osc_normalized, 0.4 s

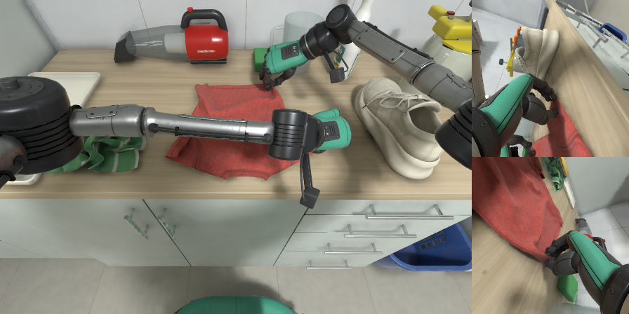R 682 -101 905, 39 10 -92, -11 99 6, 0, tips 16 44 122, 24 55 125, 5 47 122, -10 43 56, -22 42 51. L 469 -190 898, 57 -6 -82, -13 98 -16, 19, tips 14 -28 124, 24 -61 126, 6 -64 125, -10 -40 66, -21 -39 60. Base. Head 0 46. Camera 132 0 1291, 60 0 -80, 0 -100 0

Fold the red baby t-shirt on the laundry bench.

[0.000, 0.000, 0.000, 0.000, 0.000, 0.000, 1.00, 0.000, 0.000, 0.000, 0.000, 0.000, 0.000, 0.000, 0.000, 0.000, 0.000, 0.000, 0.000, 0.000, 0.000, 0.000, -0.008, 0.036, 0.000, -0.104, -0.018, 0.000, 0.84, 0.005, -0.019, 0.000, 0.000, 0.024, -0.006, 0.000, 0.037, 0.000, 0.000, 0.000, 0.000, 0.000, 0.000, 0.000, 0.000, 0.000, 0.000, 0.000, 0.000]
